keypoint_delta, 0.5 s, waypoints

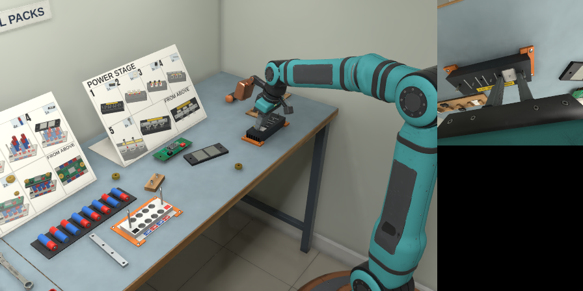R 145 799 1353, -23 96 17, -62 -1 -78, 27. Camera 850, 0 55 84, 100 1 0

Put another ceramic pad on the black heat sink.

R500475504503500506497500498
